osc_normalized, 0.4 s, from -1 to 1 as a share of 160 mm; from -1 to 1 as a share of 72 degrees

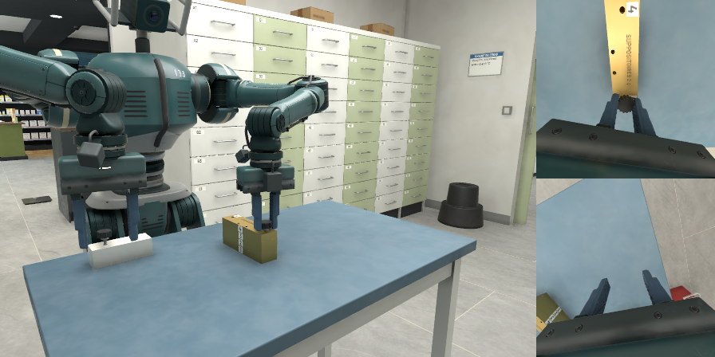R 498 -238 129, 0 0 -100, -16 -99 0, 58. L 479 74 81, 0 0 -100, 25 97 0, 24. Base. Camera 1056 -373 320, -77 61 -19, 62 79 0

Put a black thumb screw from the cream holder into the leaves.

[0.000, 0.000, 0.000, 0.000, 0.000, 0.000, -0.05, 0.000, 0.000, 0.000, 0.008, -0.002, -0.633, 0.73, 0.000, 0.000, 0.000]
